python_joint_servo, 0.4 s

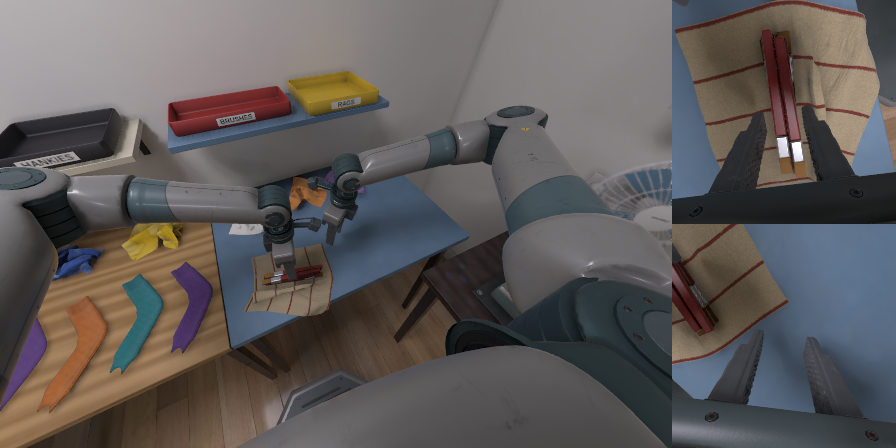R joints 87 46 -105 119 74 -69 34, 542 -196 76, 12 10 -99, 67 -74 0, 45. L joints 89 10 -108 107 83 -73 -2, 488 -38 57, 0 0 -100, -99 17 0, 40. Torso joints 708. Base. Head -23 49. Camera 128 -31 650, 60 -25 -76, -38 -92 0
right.servo_j([1.519, 0.807, -1.826, 2.079, 1.298, -1.203, 0.593])
right.gripper.move(0.045)
left.servo_j([1.545, 0.176, -1.893, 1.868, 1.443, -1.269, -0.027])
left.gripper.move(0.040)
torso.move(0.708)
base.move(0.000, 0.000, 0.000)
head.move(-0.395, 0.858)

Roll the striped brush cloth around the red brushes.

right.servo_j([1.510, 0.751, -1.825, 2.028, 1.318, -1.224, 0.616])
left.servo_j([1.543, 0.211, -1.888, 1.847, 1.449, -1.272, 0.033])
left.gripper.move(0.043)
